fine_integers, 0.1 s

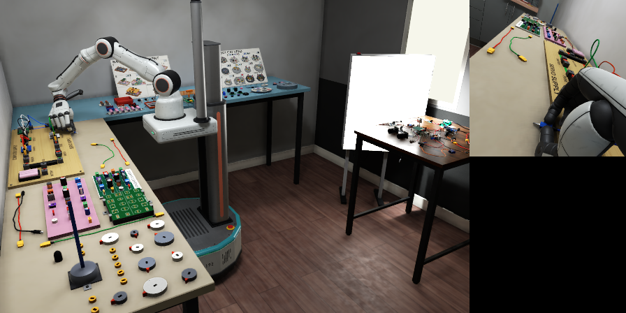R 537 -227 852, -15 28 -95, 26 94 23, 0, tips 25 53 154, 26 77 156, 9 62 102, -14 57 91, -30 56 82. Base. Camera 618 1889 1516, -41 -83 -39, -89 45 -2
53651,-22728,85191,-3577,-29089,-3836,0,2454,5250,15408,2627,7729,15592,944,6166,10179,-1415,5718,9081,-3017,5611,8167,0,0,0

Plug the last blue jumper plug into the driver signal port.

53681,-22702,85343,-3576,-29093,-3840,0,2654,6868,14550,2925,6227,14725,941,6163,9699,-1415,5722,8693,-2919,5707,7835,8,12,-1
